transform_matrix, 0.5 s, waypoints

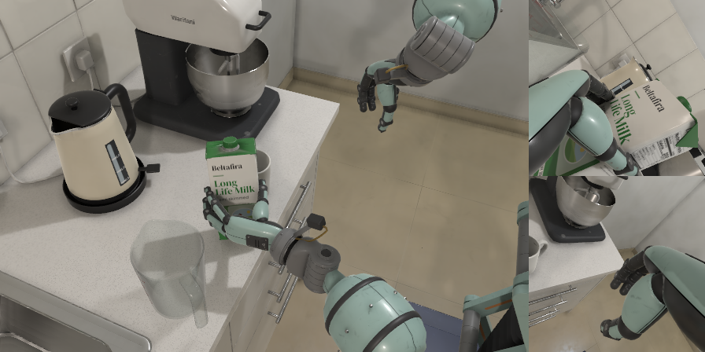R 489 55 248, -1 0 -100, 62 -78 0, 45, tips 15 17 124, 24 77 125, 6 77 125, -10 40 66. L 691 229 133, 60 -80 0, -80 -60 3, 84, tips 13 3 125, 20 -98 126, 2 -95 127, -14 -96 123. Camera 412 740 761, 28 -64 -71, -92 -40 0
right matrix: 0.784 0.621 -0.005 0.489 0.621 -0.784 -0.005 0.055 -0.007 0.000 -1.000 0.248; gripper: 0.045; thumb: 0.015 0.017 0.124; index: 0.024 0.077 0.125; middle: 0.006 0.077 0.125; ring: -0.010 0.040 0.066
left matrix: 0.019 -0.799 0.601 0.691 0.017 -0.601 -0.799 0.229 1.000 0.025 0.003 0.133; gripper: 0.084; thumb: 0.013 0.003 0.125; index: 0.020 -0.098 0.126; middle: 0.002 -0.095 0.127; ring: -0.014 -0.096 0.123

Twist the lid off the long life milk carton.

right matrix: 0.779 0.627 -0.005 0.489 0.627 -0.779 -0.004 0.055 -0.006 0.000 -1.000 0.248; thumb: 0.015 0.018 0.124
left matrix: -0.072 -0.808 0.585 0.684 0.090 -0.590 -0.803 0.236 0.993 -0.005 0.115 0.124; gripper: 0.069; thumb: 0.018 -0.037 0.125; index: 0.019 -0.077 0.128; middle: 0.003 -0.079 0.126; ring: -0.013 -0.089 0.124
